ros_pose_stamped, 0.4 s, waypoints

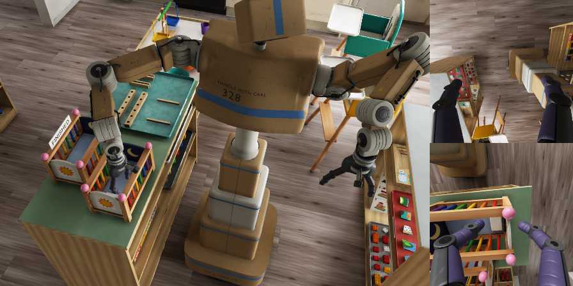R 389 -400 253, 1 0 -100, 100 -10 1, 55, tips 0 -36 146, 0 35 146. L 325 374 481, 0 0 -100, 0 -100 0, 126, tips 0 75 146, 0 -74 147. Base. Camera 1073 122 1439, -63 -15 -76, -28 96 4
right_pose: {position: {x: 0.3893, y: -0.4001, z: 0.2534}, orientation: {x: 0.740, y: 0.672, z: 0.003, w: 0.005}}
right_gripper: {position: 0.0546}
right_thumb: {thumb_x: 0.0000, thumb_y: -0.0359, thumb_z: 0.1458}
right_index: {index_x: 0.0000, index_y: 0.0353, index_z: 0.1463}
left_pose: {position: {x: 0.3247, y: 0.3739, z: 0.4814}, orientation: {x: -1.000, y: 0.000, z: 0.001, w: 0.000}}
left_gripper: {position: 0.1261}
left_thumb: {thumb_x: 0.0000, thumb_y: 0.0745, thumb_z: 0.1460}
left_index: {index_x: 0.0000, index_y: -0.0741, index_z: 0.1465}
base: {forward: 0.0000, left: 0.0000, turn_left: 0.000}

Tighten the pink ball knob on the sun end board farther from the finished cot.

right_pose: {position: {x: 0.3514, y: -0.3878, z: 0.2847}, orientation: {x: 0.507, y: 0.862, z: 0.000, w: 0.001}}
right_gripper: {position: 0.0551}
right_thumb: {thumb_x: 0.0000, thumb_y: -0.0362, thumb_z: 0.1459}
right_index: {index_x: 0.0000, index_y: 0.0355, index_z: 0.1463}
left_pose: {position: {x: 0.3248, y: 0.3739, z: 0.4812}, orientation: {x: -1.000, y: 0.000, z: 0.000, w: 0.000}}
base: {forward: 0.0002, left: 0.0000, turn_left: 0.000}
